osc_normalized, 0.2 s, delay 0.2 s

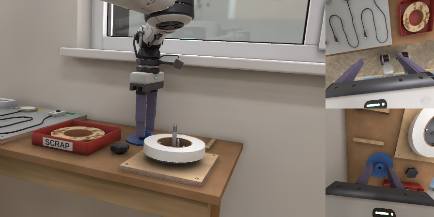R 603 -181 32, 0 0 -100, -100 -1 0, 54. L 341 185 181, 0 0 -100, 0 -100 0, 128. Base. Camera -161 -528 253, 92 36 -18, 37 -93 6

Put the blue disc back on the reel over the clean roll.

[-0.001, 0.000, -0.007, 0.000, 0.000, 0.000, 0.16, 0.000, 0.000, 0.000, 0.000, 0.000, 0.000, -1.00, 0.000, 0.000, 0.000]
